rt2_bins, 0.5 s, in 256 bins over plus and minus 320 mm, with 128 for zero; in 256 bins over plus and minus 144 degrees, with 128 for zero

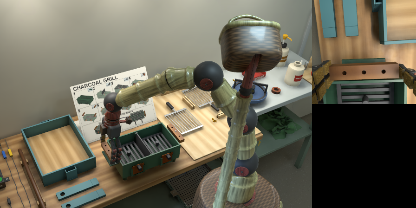R 482 374 967, 1 11 -99, 98 -18 -1, 123. Base. Camera -554 1023 2216, 59 -52 -62, -63 -77 5

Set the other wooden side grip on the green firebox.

0 128 128 127 128 128 128 35 128 128 128
